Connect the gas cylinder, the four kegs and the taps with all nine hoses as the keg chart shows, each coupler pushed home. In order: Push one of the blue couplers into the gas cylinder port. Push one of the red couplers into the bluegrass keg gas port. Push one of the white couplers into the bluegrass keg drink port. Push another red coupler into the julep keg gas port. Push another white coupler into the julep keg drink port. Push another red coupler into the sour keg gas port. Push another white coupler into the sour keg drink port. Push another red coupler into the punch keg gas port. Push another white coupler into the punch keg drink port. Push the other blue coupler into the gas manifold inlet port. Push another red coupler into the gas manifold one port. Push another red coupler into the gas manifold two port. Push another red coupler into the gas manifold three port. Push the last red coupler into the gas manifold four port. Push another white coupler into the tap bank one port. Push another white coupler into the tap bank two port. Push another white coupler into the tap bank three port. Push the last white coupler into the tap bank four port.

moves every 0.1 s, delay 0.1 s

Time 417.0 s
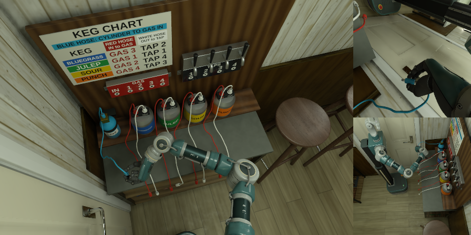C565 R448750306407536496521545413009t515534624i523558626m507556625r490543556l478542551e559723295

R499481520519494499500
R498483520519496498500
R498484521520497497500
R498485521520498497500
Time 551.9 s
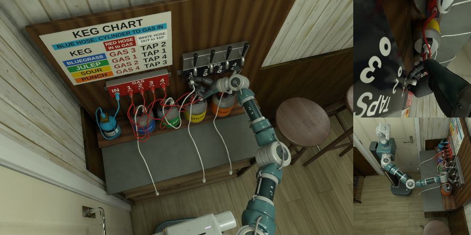C565 R519735406409495541487598483007t512533624i523556625m506554625r490543556l478542551e588720311

hold
R498498502t504508498i499494498m500497498
Rt501500500i500500501m500499500
R498498501t500499500i500501500m500501500
R499498499500500500500t500499500i500502500m500502500
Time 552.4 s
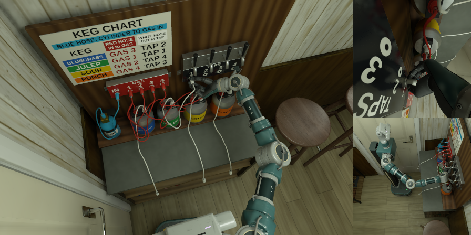C565 R519735406409495541487598483009t511531624i522556625m506555625r490543556l478542551e588720311

R500498495497501499500t501498500i500503500m500503500
R501497490494501498500t501498500i500504500m500503500
R503497485492501497500t501496500i500504500m500504500
R504497483492501497500t501498500i501504500m500507500r500498502l500499501
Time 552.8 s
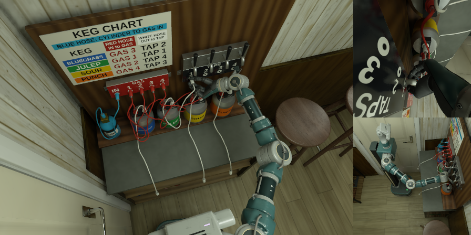C565 R519734405409499542488597478015t512529624i522560625m506558625r490543556l478542551e591718310

R504498484492501497500t502500500i501504500r500498506l501498505
R503498486492501497500r500500505l500499503
R501498491t502501500r500499503l501499506
R500499495498500499500m501501500r500500502
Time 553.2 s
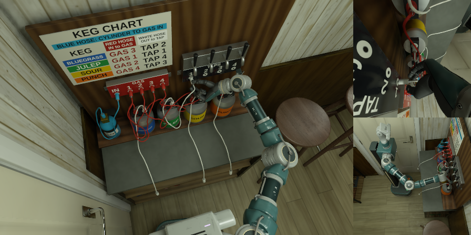C565 R521734399410507543491594467021t514528624i523564625m506564625r490541561l478540555e594717309

Rr500500502l501499504
Rr500500502
R499499499r500500502
Rr500500502l500500501
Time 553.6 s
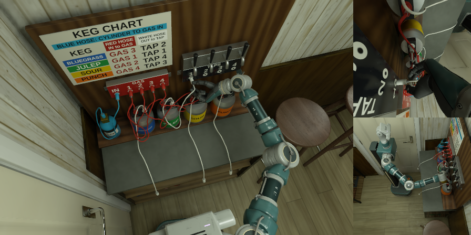C565 R521734399410508543492594466021t515529624i523564625m507565625r490541564l479539559e594717309

Rt500504500i500497500m500495500r500500502
hold
R500499499i500496500m500495500
R501499499t500503500i500496500m500495500
Rt500503500i500496500m500495500
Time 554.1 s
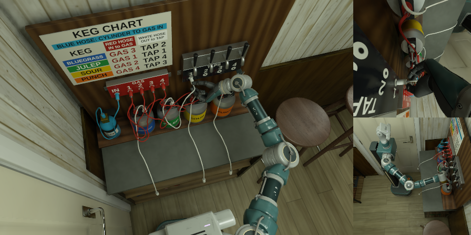C565 R521734399410508543492594466012t515533624i523560625m507559625r490541565l479539560e594716309

Ri500496500m500495500
Rt500503500i500496500m500495500
Rt500503500i500496500m500495500
R499500500t500503500i500496500m500494499
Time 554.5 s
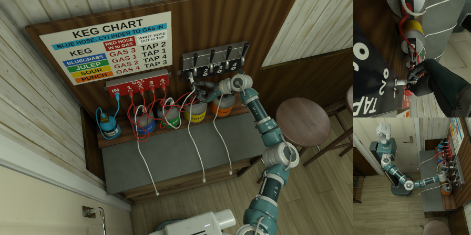C565 R521734399410508543492594466004t515535624i523555625m507554626r490541565l479539560e594716309

R498500501t500499500i500496500m500494499
R497499503i500496500m499494499
R496499506i500495500m499498499
R496499508t501504499i500499499m499497498
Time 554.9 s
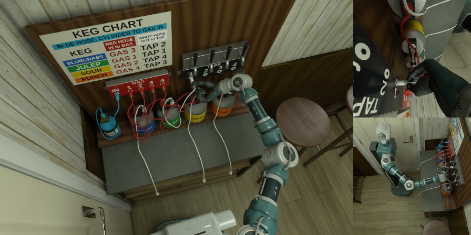C565 R521734400410508543492594466003t513533624i524553626m506550625r490541566l479539560e593716310

R495498508t502510498i499496498m500496498r500500499l500500498
R495498509r500500497
R495498511t504510498l501500497
R495498512t505510497i498493497m499494497r500500497
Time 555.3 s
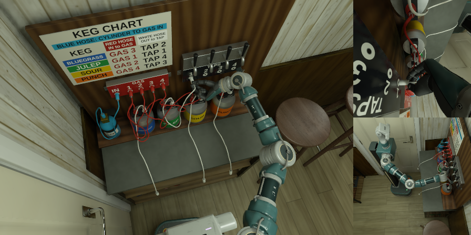C565 R521734402410508543492594466002t510537624i525554626m507552626r490541563l479539557e590716312

R495497510t505512496i498492497m499493496r500500497l501501498
R496498507t506511497m499491495l500500498
R497498503t507511497i497490497m499490495r500501498l500500498
R498499499t507512497m499489495r500501498l500500498
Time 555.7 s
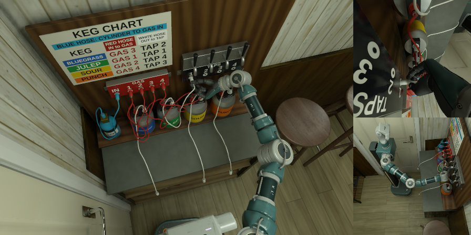C565 R521734402410508543492594466000t509539623i525555626m507553627r490541560l479540555e589715312

R498499496t507513496i497489496r500501498l500501498
R498499494t507515496i497488496m499488494r500501498
Rt507516494i497488495m498488493r500501498l500501498
Rt507518494i496488495m497487493
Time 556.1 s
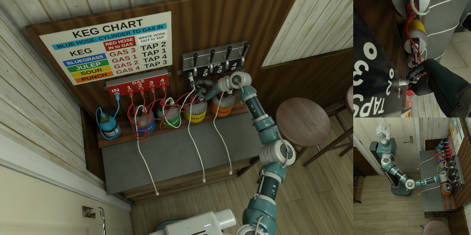C565 R521734402410508544492594466000t510538623i526554626m508552627r490542558l478541553e591716311

Rr499501498l500501498
hold
hold
Ri496487495
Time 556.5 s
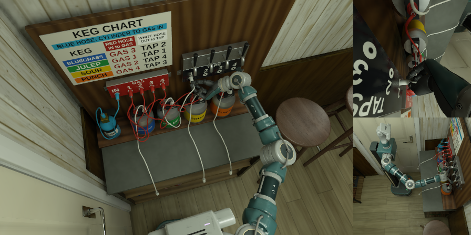C565 R521734402410508544491594466000t510538623i525555626m503547625r490543556l478542551e592716311

R498499498t506514495i497491496m503494496r500500501l500500501
Rt505502499i499501499m503505499r500499504l501498503
R499500497t505491500i500511500m502515500r500498508l501497505
R505499495t504488501i500511500m501515501r500499505l501499504
R513498491t503487501i499511499m501517500l500500503
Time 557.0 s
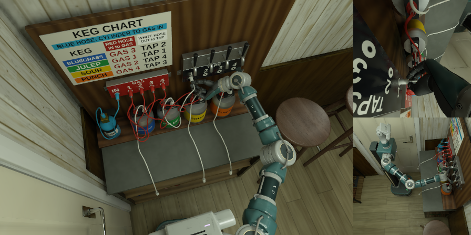C565 R521734401410508543492594466015t514532623i525563626m506560625r490541563l479539556e592716310

R524496484i499505499m501508500r500500502l500500502
R532495477t500498500i499501499
R537493473r500500502l500500502
R536492472m500499500r500500502l501500502
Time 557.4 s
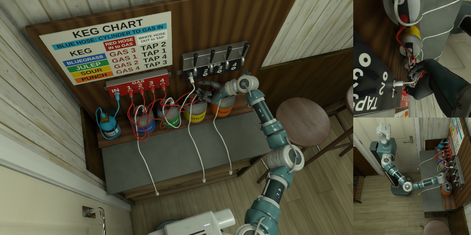C565 R533732393410507544491594466028t515525624i524568625m507568625r490541564l478539558e604716302

R529494476
R521495482t500501500r500499501
R511497489
hold
